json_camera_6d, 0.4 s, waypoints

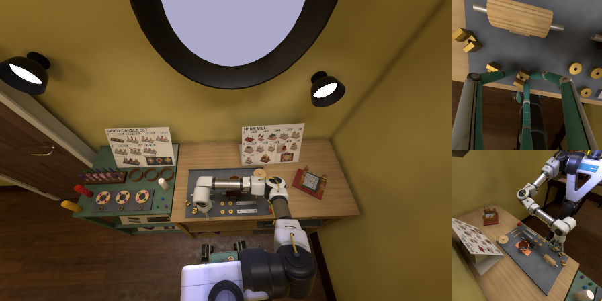R -118 383 1134, 1 54 84, 96 23 -16, 32, tips 0 -36 200, 14 8 199, -14 8 200. Base. Camera 1183, 0 -54 -84
{"arm": {"position": [-0.118, 0.383, 1.134], "rotation": [0.280, -0.810, 0.516, 0.960, 0.232, -0.158], "gripper": 0.032, "thumb": [0.000, -0.036, 0.200], "index": [0.014, 0.008, 0.199], "middle": [-0.014, 0.008, 0.200]}, "base": [0.000, 0.000, 0.000]}

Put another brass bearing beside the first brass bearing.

{"arm": {"position": [-0.118, 0.383, 1.135], "rotation": [0.281, -0.810, 0.515, 0.960, 0.233, -0.157], "gripper": 0.003, "thumb": [0.000, -0.025, 0.200], "index": [0.006, 0.003, 0.199], "middle": [-0.006, 0.003, 0.200]}, "base": [0.000, 0.000, 0.000]}
